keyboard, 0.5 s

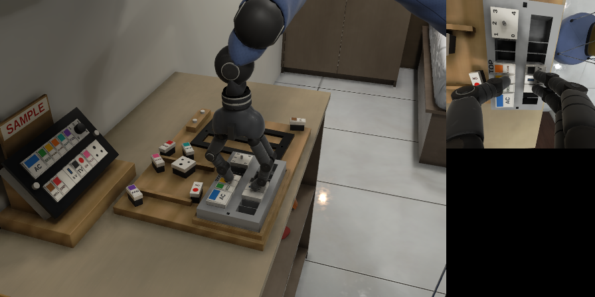R 36 601 828, 7 100 -3, 94 -7 -33, 43, tips 0 -31 174, 15 34 178, -15 35 178. Base. Camera 697, -1 54 84, 100 1 0

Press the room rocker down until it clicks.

> d2 r16 s1 z11 thumb 0 -4 1
